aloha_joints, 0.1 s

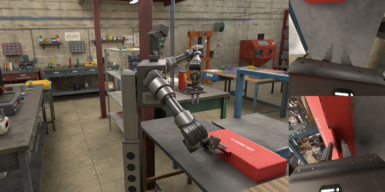R joints 48 47 -117 113 45 -36 -38, 485 -190 90, 79 39 -48, -43 -22 -88, 28. L joints 113 31 -115 143 -67 1 -59, 354 217 282, 1 0 -100, -98 -21 -1, 24. Torso joints 873. Base. Camera 148 -1516 773, -11 96 -25, 99 10 -3
[1.966, 0.540, -2.000, 2.503, -1.178, 0.026, -1.036, 0.22, 0.837, 0.820, -2.035, 1.965, 0.783, -0.634, -0.662, 0.26, 0.873, 0.000, 0.000, 0.000]

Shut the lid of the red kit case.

[1.966, 0.540, -2.000, 2.497, -1.178, 0.030, -1.042, 0.22, 0.847, 0.817, -2.037, 1.960, 0.749, -0.651, -0.636, 0.24, 0.872, 0.000, 0.000, 0.000]
